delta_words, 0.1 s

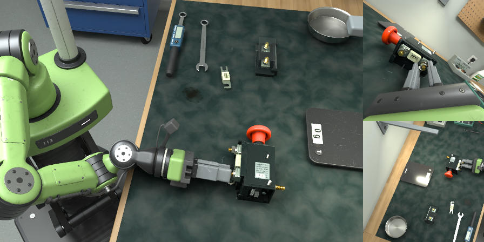R 98 720 389, 98 8 -15, -5 -71 -70, 24. Camera 1672, 0 80 59, 100 0 0

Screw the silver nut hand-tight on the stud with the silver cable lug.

R up 1 tipnear 30 ccw 3 tipleft 5
